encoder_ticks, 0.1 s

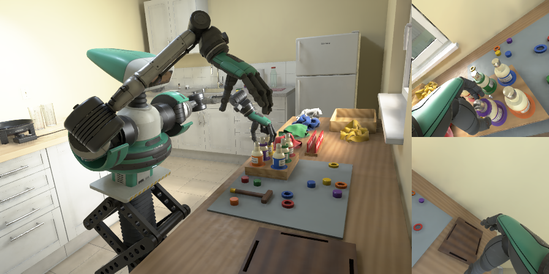R joints 123 38 -69 90 -101 102 -131, 534 -141 380, -1 0 -100, 100 0 -1, 96, tips 15 -12 123, 21 106 124, 4 106 125, -13 107 122, -28 104 102. L joints 105 106 -86 136 71 -69 44, 411 375 127, 1 -1 -100, -98 -18 0, 45, tips 15 -16 125, 24 -76 126, 6 -76 125, -10 -42 59, -22 -41 53. Torso joints 205. Base. Camera 789 -793 509, -48 84 -27, 88 47 -8
3447,2484,1261,3077,903,3210,558,96,15,-12,123,21,106,124,4,106,125,-13,107,122,-28,104,102,3244,3250,1069,3591,2853,1263,2547,45,15,-16,125,24,-76,126,6,-76,125,-10,-42,59,-22,-41,53,205,0,0,2048

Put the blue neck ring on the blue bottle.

3447,2485,1261,3077,903,3210,558,96,15,-12,123,21,106,124,4,106,125,-13,107,122,-28,104,102,3262,3228,1111,3581,2892,1215,2543,46,15,-16,125,24,-78,126,6,-77,125,-10,-41,65,-21,-39,57,205,0,0,2048
